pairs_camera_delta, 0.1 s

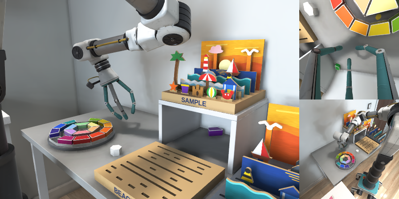R -97 64 891, 41 90 16, -6 -15 99, 50, tips 0 -32 200, 27 16 199, -26 16 199. Base. Camera 346, -2 -97 -24

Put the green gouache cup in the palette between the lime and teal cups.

position x=+81 y=+7 z=+8 rotation rx=-17.6 ry=-22.1 rz=-18.0 grip=+1 index index_x=+0 index_y=+0 index_z=+0 middle middle_x=+0 middle_y=+0 middle_z=+0
